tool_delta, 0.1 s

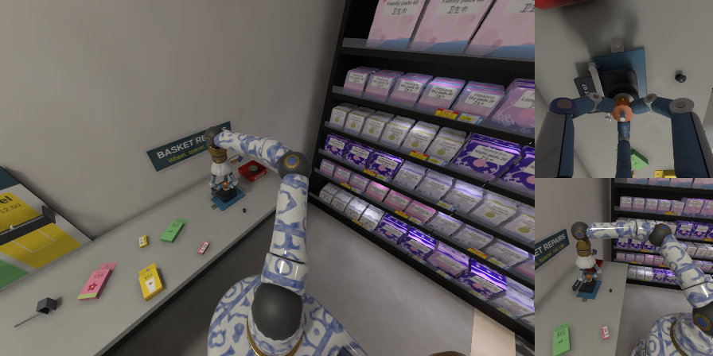R -191 568 590, 0 100 1, 12 1 -99, 21, tips 0 -20 132, 15 9 132, -15 9 132. Base. Camera 651, 0 66 75, 100 0 0

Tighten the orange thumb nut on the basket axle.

R500500499500501558485t500509495i489494492m511493492 B500500500
